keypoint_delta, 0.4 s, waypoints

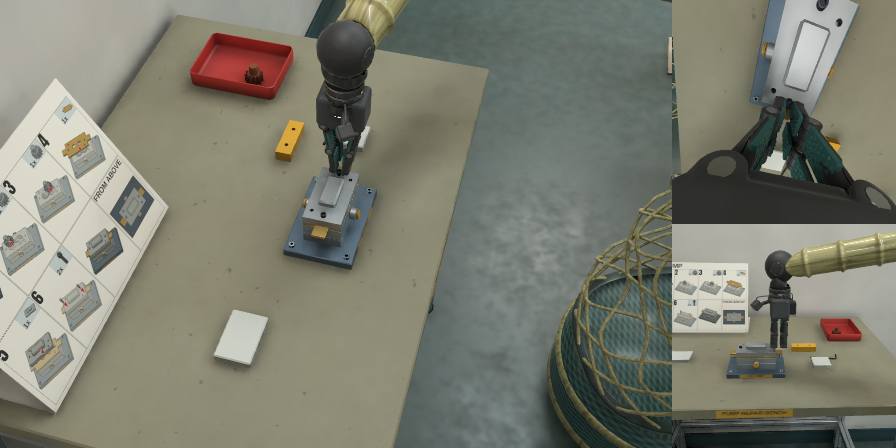R 13 1034 1033, -1 100 0, -97 -1 26, 9. Camera 1132, 0 76 65, 100 0 0

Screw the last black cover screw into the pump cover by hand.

R513500489492501471509501531
